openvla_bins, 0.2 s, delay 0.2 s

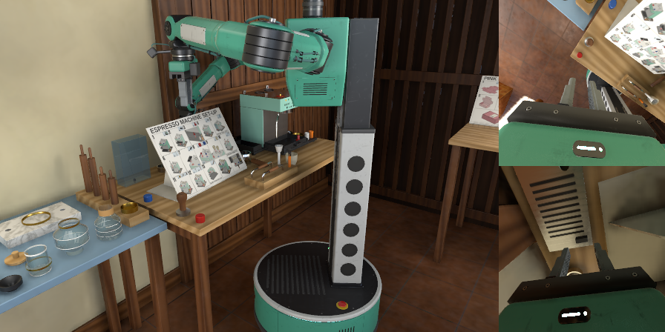R -276 -84 1784, 2 94 35, 77 21 -60, 46. L -190 -197 1171, 2 93 36, 24 -35 91, 25. Base. Camera 628, -2 -94 -35

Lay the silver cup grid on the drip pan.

128 143 134 126 127 127 108 128 128 128 128 128 128 57 128 128 128
